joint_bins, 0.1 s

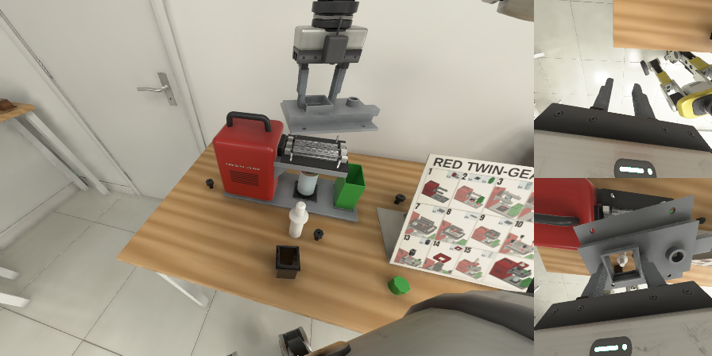R joints 125 43 -108 88 -65 98 53, 461 -231 359, 0 0 -100, -18 -98 0, 57. L joints 132 63 -108 107 -66 104 4, 380 300 356, 0 0 -100, -64 -76 0, 34. Torso joints 437. Base. Head -16 45. Camera 118 -23 512, 68 -19 -71, -28 -96 0

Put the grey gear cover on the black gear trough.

121 131 123 133 123 119 147 108 128 128 128 128 128 128 128 79 128 128 128 128 128 128
